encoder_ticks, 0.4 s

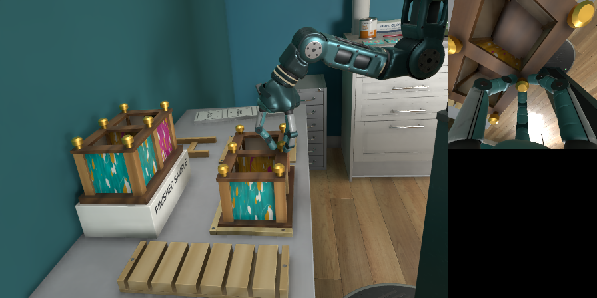R joints -76 -3 114 -10 -72 -165, 178 328 155, 0 0 -100, -48 -88 0, 24, tips 0 -20 153, 17 10 153, -18 11 152. Torso joints 833. Base. Camera -560 735 525, 86 -30 -40, -37 -92 -11
1179,2013,3346,1934,1226,167,24,0,-20,153,17,10,153,-18,11,152,833,0,0,2048

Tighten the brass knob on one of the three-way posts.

1179,2012,3347,1934,1227,167,4,0,-1,143,-6,-4,138,4,-3,139,833,0,0,2048
